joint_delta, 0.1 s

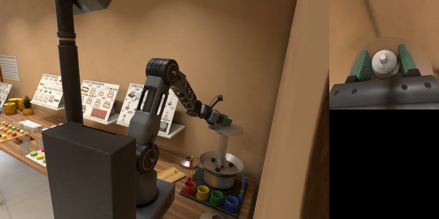R joints 10 17 114 -102 47 -51, 546 -224 391, 47 -81 -34, -87 -50 0, 51. Torso joints 580. Base. Camera -481 -359 727, 86 42 -28, 44 -90 4

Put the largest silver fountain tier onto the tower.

R500553517439517591490 B500500500
